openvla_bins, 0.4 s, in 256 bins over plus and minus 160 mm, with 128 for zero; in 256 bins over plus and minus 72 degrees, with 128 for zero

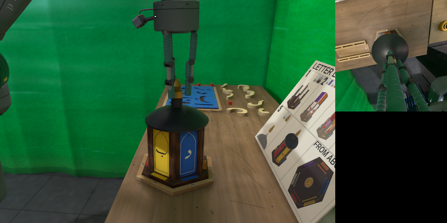R 23 -52 623, 2 94 35, 44 30 -85, 36. Base. Camera 383, 0 -94 -34

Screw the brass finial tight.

128 128 128 128 44 98 71 128 128 128
